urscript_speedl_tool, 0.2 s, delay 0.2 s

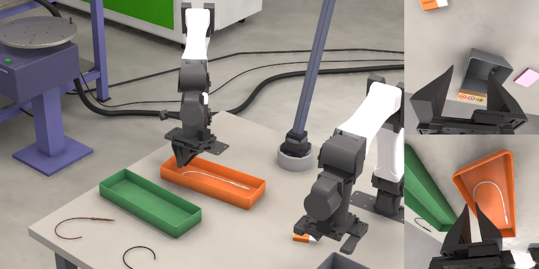R -42 990 1527, 2 98 -22, 69 15 71, 16. L 301 941 1139, -2 100 -2, 83 1 -55, 75. Camera 1055, 1 51 86, 100 -1 0

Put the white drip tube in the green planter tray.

speedl(in_tool([-0.004, 0.003, 0.003, 0.02, 0.00, -0.09]), a=5) # right
rq_move(200) # right
speedl(in_tool([0.000, 0.000, 0.000, 0.00, 0.00, 0.00]), a=5) # left
rq_move(0) # left
